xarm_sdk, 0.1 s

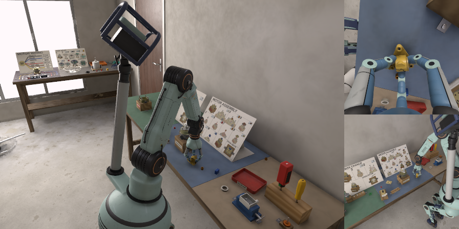R 326 101 40, 1 1 -100, 97 -25 0, 27, tips 0 -21 146, 18 11 146, -19 11 146. Base. Camera -450 -710 865, 54 72 -43, 80 -60 1
arm.set_servo_cartesian([325.5, 100.6, 39.5, 179.7, -0.4, 75.8])
arm.set_gripper_position(162)
arm.move_thumb(0.0, -21.4, 146.4)
arm.move_index(18.3, 11.0, 146.0)
arm.move_middle(-18.8, 11.1, 146.4)
base.move(0.0, 0.0, 0.0)

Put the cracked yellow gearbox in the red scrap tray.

arm.set_servo_cartesian([337.6, 75.3, 65.5, 179.8, -0.3, 75.8])
arm.set_gripper_position(76)
arm.move_thumb(0.0, -4.6, 138.3)
arm.move_index(-1.3, -1.0, 135.1)
arm.move_middle(1.2, -2.6, 134.5)
base.move(0.0, 0.2, 0.0)
